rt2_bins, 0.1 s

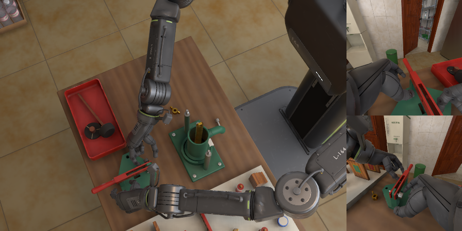R 622 8 63, -2 61 -79, 100 3 0, 27, tips 13 12 104, 12 67 105, 5 37 62, -8 34 56, -18 33 50. L 712 55 64, 2 -62 -79, -100 -3 0, 23, tips 13 -15 105, 13 -65 105, 5 -37 62, -8 -34 55, -18 -32 50. Base. Camera 664 347 1148, -14 -36 -92, -90 43 -3

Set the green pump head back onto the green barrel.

0 128 131 124 128 128 128 191 128 128 128 128 128 128 128 128 128 128 128 128 128 128 128 129 125 124 128 128 128 206 128 128 128 128 128 128 128 128 128 128 128 128 128 128 128 128 128 128
